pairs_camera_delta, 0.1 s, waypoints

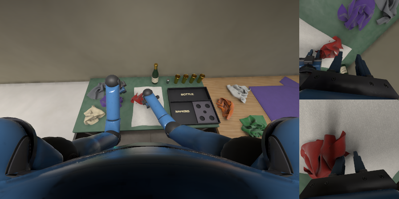R -21 57 938, -3 45 89, 42 82 -40, 29. L -208 -81 780, 0 9 100, -51 -86 7, 41. Base. Head 0 60. Camera 915, 0 -50 -87

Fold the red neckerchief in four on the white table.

R: position x=+0 y=+1 z=+5 rotation rx=+0.4 ry=+0.1 rz=+0.0 | L: position x=+0 y=+0 z=+0 rotation rx=+0.2 ry=+0.1 rz=+0.1 | head pan=-0.9 tilt=-0.4
